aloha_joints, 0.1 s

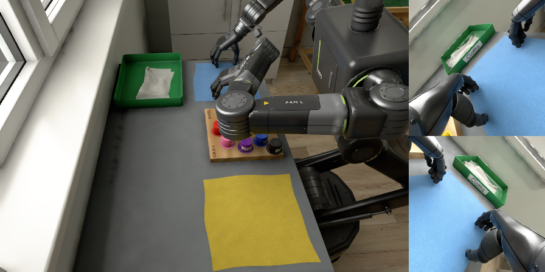R joints 57 103 -64 138 57 -39 42, 369 -353 15, 0 0 -100, 98 20 0, 61, tips 15 9 125, 21 85 126, 4 85 125, -13 86 122, -27 85 110. L joints 92 -6 -94 110 43 -99 100, 373 -151 15, 0 0 -100, -98 22 0, 62, tips 15 -8 125, 21 -85 125, 4 -85 125, -12 -86 122, -28 -88 109. Torso joints 152. Base. Camera 476 671 687, -1 -67 -74, -100 1 0
[1.600, -0.103, -1.635, 1.914, 0.752, -1.720, 1.746, 0.64, 0.015, -0.008, 0.125, 0.021, -0.085, 0.125, 0.004, -0.085, 0.125, -0.012, -0.086, 0.122, -0.028, -0.088, 0.109, 0.987, 1.806, -1.123, 2.409, 0.987, -0.687, 0.739, 0.64, 0.015, 0.009, 0.125, 0.021, 0.085, 0.126, 0.004, 0.085, 0.125, -0.013, 0.086, 0.122, -0.027, 0.085, 0.110, 0.152, 0.000, 0.000, 0.000]

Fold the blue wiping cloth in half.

[1.599, -0.103, -1.636, 1.913, 0.754, -1.720, 1.746, 0.59, 0.015, -0.013, 0.125, 0.021, -0.081, 0.125, 0.004, -0.084, 0.125, -0.012, -0.082, 0.122, -0.028, -0.084, 0.109, 0.986, 1.803, -1.124, 2.408, 0.989, -0.688, 0.737, 0.58, 0.015, 0.014, 0.125, 0.021, 0.082, 0.126, 0.004, 0.083, 0.125, -0.013, 0.082, 0.122, -0.028, 0.086, 0.109, 0.152, 0.000, 0.000, 0.000]
